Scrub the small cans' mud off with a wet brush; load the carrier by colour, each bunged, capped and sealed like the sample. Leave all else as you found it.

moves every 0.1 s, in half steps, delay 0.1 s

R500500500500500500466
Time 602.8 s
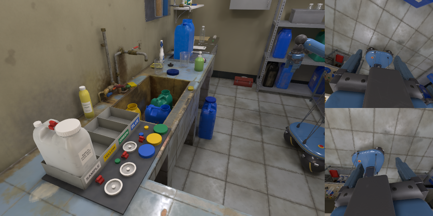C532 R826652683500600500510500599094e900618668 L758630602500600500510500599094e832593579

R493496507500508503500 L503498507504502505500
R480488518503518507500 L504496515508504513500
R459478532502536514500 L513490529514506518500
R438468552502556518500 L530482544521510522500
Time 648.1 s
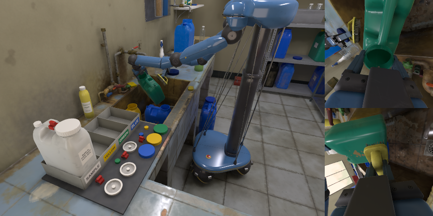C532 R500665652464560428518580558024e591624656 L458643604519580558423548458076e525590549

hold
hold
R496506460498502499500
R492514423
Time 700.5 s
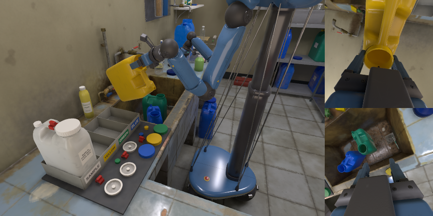C532 R536621618467593512559511580060e614607576 L470569466435545561437512424076e557602456

B497528497
B498522498
B498515498
B499508499
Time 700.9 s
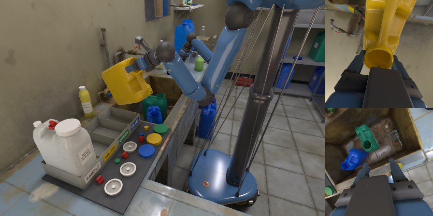C532 R534621608467593512560511579060e611607564 L467569456435545562436512424076e553602444

hold
hold
hold
hold
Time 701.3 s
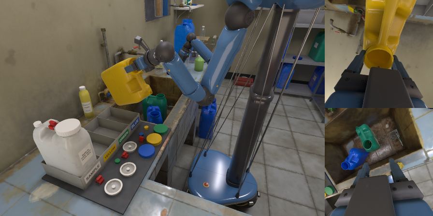C532 R534621607467593512560511579060e611607562 L467569456436545562436512424076e552602442

hold
hold
L493500493493506507500
L484502491481516516500
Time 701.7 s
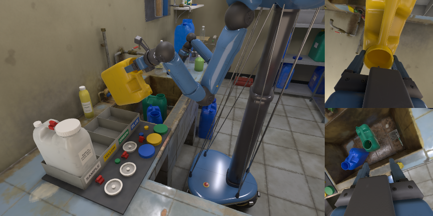C532 R534621607467593512560511579060e611607562 L466569455436545562435511424076e552602442

L469506488466528527500
L455510480450538535500
L448512473443544538500
L446514469442548540500
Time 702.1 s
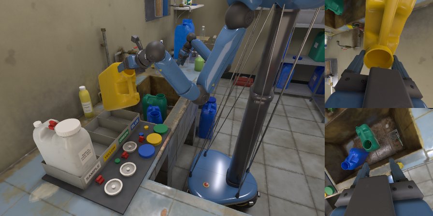C532 R534621607466593512560511579060e611607562 L458571452440552561421474444076e545599439

L447518467440552538500
L449518465439554537500
L447516464438556534500
L448516463441556531500
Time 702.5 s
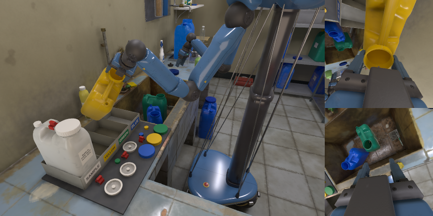C532 R534621607467593512560511579060e611607562 L446576444448564556422438499076e533592435

L448516460442558530500
L447518457441560527500
L448514455441562524500
L452512453442566520500
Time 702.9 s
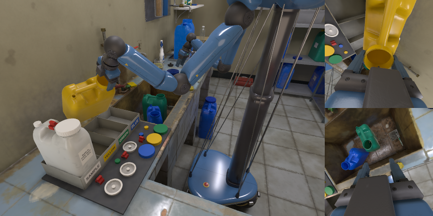C532 R534621607467593512560511579060e611607562 L434581435458579546448438559076e521582432

L456510451442568515500
L459508451444568509500
L467502449447568501500
L475500450451568492500
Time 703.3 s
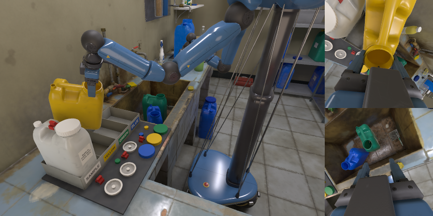C532 R534621607467593512560511579060e611607562 L424584425472592527494470595076e510568431

L485502449458560482500
L493506451463548476500
L501506464474530479500
L506504477484514484500
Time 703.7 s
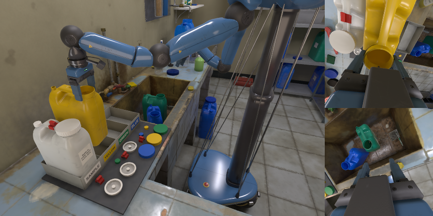C532 R534621607467593512560511579060e611607562 L421585414496600505533497594076e499550432

L505500489493504493500
hold
L500496500
hold
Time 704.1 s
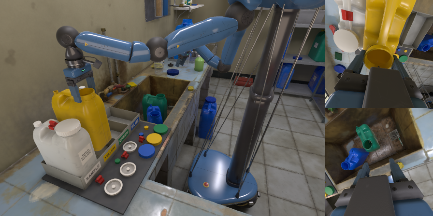C532 R534621607467593512560511579060e611607562 L422586412502600500536500593076e497543433

hold
hold
hold
hold
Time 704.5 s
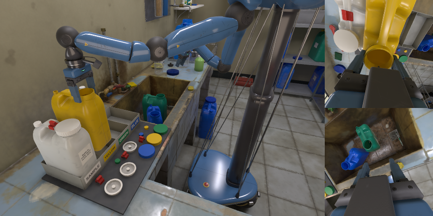C532 R534621607467593512560511579060e611607562 L422586412502600500536500593076e497543433

L499496502
hold
hold
hold
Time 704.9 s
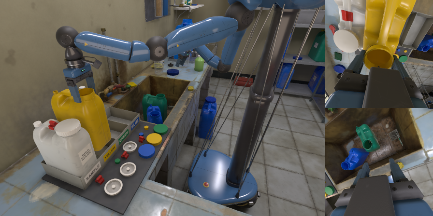C532 R534621607467593512560511579060e611607562 L422586412502600500536500593076e497543433

L502498501
L503502502
L504510505
L504518505499500502500
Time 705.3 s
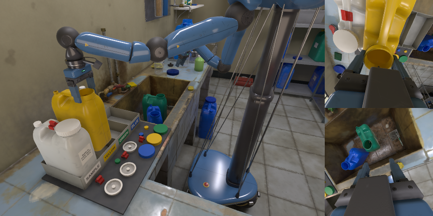C532 R534621607467593512560511579060e611607562 L422587412502600500536500593076e497544433

L503524502
L500528500
L500534500
L500540500
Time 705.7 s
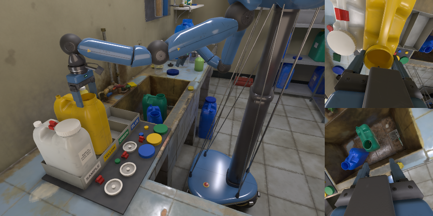C532 R534621607467593512560511579060e611607562 L422593413501600499536501593076e498547434

L500546500
L502548501
L503542500
L502530501
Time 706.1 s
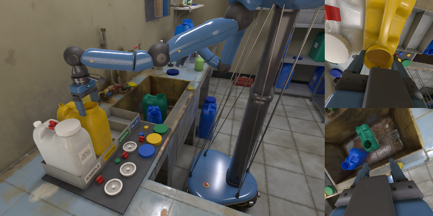C532 R534621607467593512560511579060e611607562 L422604413502600499536500593076e499550434

L500516500
L500508500
hold
hold
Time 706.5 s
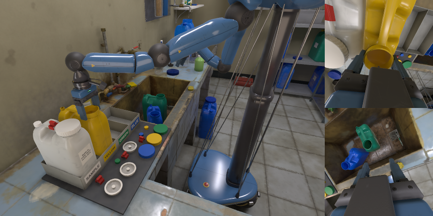C532 R534621607467593512560511579060e611607562 L422608413501600499536500593076e499550434

hold
L500502500498500499518
hold
hold
